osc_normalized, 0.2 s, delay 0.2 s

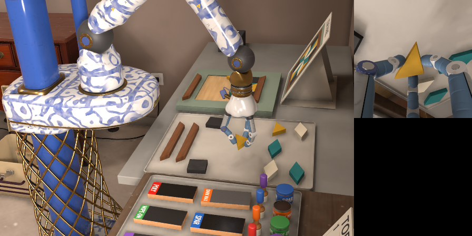R 529 -88 869, 1 0 -100, 96 26 1, 29, tips 0 -23 146, 19 11 146, -20 12 146. Base. Camera 718 -1303 1594, -27 84 -46, 96 27 -7

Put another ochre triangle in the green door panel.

[-0.112, 0.312, -0.003, -0.003, 0.013, 0.272, 0.79, 0.000, 0.000, 0.000, 0.000, 0.000, 0.000, 0.000, 0.000, 0.000, 0.000, 0.000, 0.000]
